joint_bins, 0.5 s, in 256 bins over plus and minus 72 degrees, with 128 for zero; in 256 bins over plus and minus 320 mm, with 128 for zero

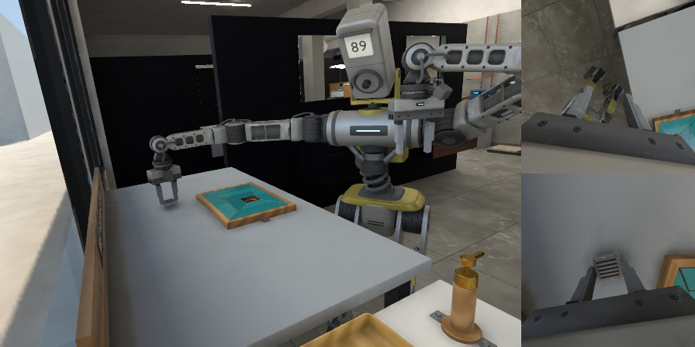R joints 93 67 -97 38 -86 89 -103, 425 -647 31, 0 0 -100, -96 28 0, 45. L joints 134 48 -97 121 128 -97 105, 300 160 225, 0 0 -100, 52 -85 0, 55. Torso joints 368. Base. Camera 1110 275 386, -79 -56 -25, -56 82 -8

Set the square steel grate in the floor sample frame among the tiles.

148 147 120 174 124 137 159 84 128 128 128 128 128 128 128 128 128 128 128 128
